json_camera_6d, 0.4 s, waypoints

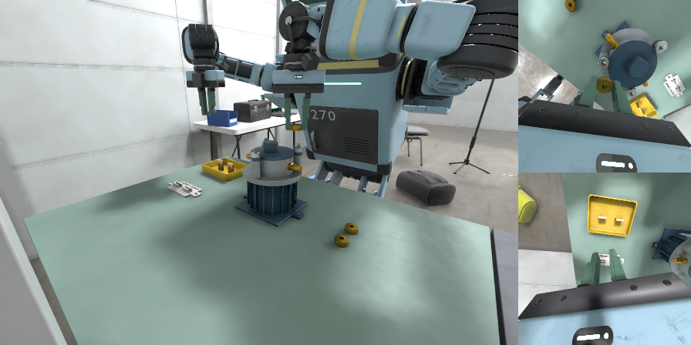R -164 -197 760, 1 93 37, 92 13 -37, 18. L 89 -115 567, 1 93 36, -99 -3 11, 28. Base. Camera 311, -1 -93 -36
{"right": {"position": [-0.164, -0.197, 0.760], "rotation": [0.391, -0.341, 0.855, 0.920, 0.134, -0.368], "gripper": 0.018}, "left": {"position": [0.089, -0.115, 0.567], "rotation": [-0.118, 0.360, -0.925, -0.993, -0.030, 0.115], "gripper": 0.028}, "base": [0.000, 0.000, 0.000]}

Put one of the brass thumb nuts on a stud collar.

{"right": {"position": [-0.164, -0.197, 0.760], "rotation": [0.391, -0.341, 0.855, 0.920, 0.133, -0.368], "gripper": 0.018}, "left": {"position": [0.023, -0.123, 0.605], "rotation": [-0.142, 0.361, -0.922, -0.990, -0.049, 0.133], "gripper": 0.022}, "base": [0.000, 0.000, 0.000]}
